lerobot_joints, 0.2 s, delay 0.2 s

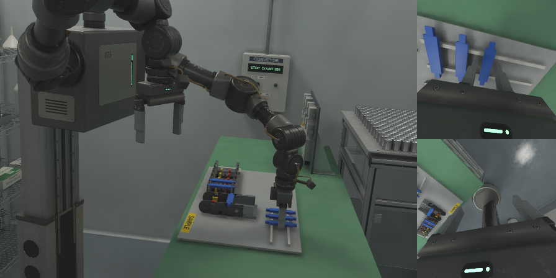R joints 131 41 -110 135 -74 27 -158, 390 -260 408, 0 0 -100, -33 -94 0, 110. L joints 75 12 -110 45 -63 5 -41, 621 217 35, 0 0 -100, 19 -98 0, 38. Torso joints 930. Base. Camera 839 -1237 687, -31 92 -26, 94 33 6
{"right_j1.pos": 131.1, "right_j2.pos": 41.2, "right_j3.pos": -109.7, "right_j4.pos": 134.9, "right_j5.pos": -74.2, "right_j6.pos": 27.0, "right_j7.pos": -158.3, "right_grip.pos": 100, "left_j1.pos": 74.6, "left_j2.pos": 11.5, "left_j3.pos": -110.4, "left_j4.pos": 45.4, "left_j5.pos": -62.7, "left_j6.pos": 4.9, "left_j7.pos": -40.9, "left_grip.pos": 34, "t1.pos": 929.8, "forward.pos": 0.0, "left.pos": 0.0, "turn_left.pos": 0.0}

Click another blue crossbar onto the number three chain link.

{"right_j1.pos": 131.1, "right_j2.pos": 41.3, "right_j3.pos": -109.7, "right_j4.pos": 135.0, "right_j5.pos": -74.2, "right_j6.pos": 27.0, "right_j7.pos": -158.3, "right_grip.pos": 100, "left_j1.pos": 74.6, "left_j2.pos": 11.7, "left_j3.pos": -110.3, "left_j4.pos": 45.8, "left_j5.pos": -62.7, "left_j6.pos": 4.7, "left_j7.pos": -40.8, "left_grip.pos": 0, "t1.pos": 929.8, "forward.pos": 0.2, "left.pos": 0.0, "turn_left.pos": 0.0}
